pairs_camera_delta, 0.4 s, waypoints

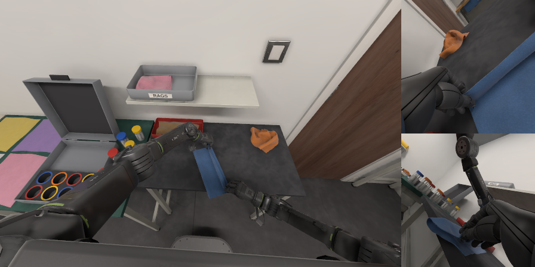R 122 256 676, -67 11 73, -56 -73 -40, 0, tips 13 39 105, 18 45 106, 3 41 107, -11 38 102, -23 40 92. L 39 80 820, 5 61 79, -96 24 -12, 0, tips 11 -39 105, 17 -46 107, 3 -43 107, -10 -38 103, -23 -40 91. Base. Camera 709, 0 -63 -78

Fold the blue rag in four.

R: position x=-1 y=-1 z=+0 rotation rx=+0.0 ry=-0.1 rz=+0.0 thumb thumb_x=+1 thumb_y=+9 thumb_z=-3 index index_x=-1 index_y=-9 index_z=-4 middle middle_x=+1 middle_y=-5 middle_z=-3 ring ring_x=+0 ring_y=+1 ring_z=+0 little little_x=+0 little_y=+1 little_z=+0 | L: position x=+9 y=-3 z=+0 thumb thumb_x=+1 thumb_y=+6 thumb_z=+0 index index_x=+0 index_y=+1 index_z=-1 middle middle_x=+1 middle_y=-3 middle_z=-2 ring ring_x=+0 ring_y=-5 ring_z=+0 little little_x=-1 little_y=-7 little_z=+1 | base forward=+0 left=+0 turn_left=+0.0
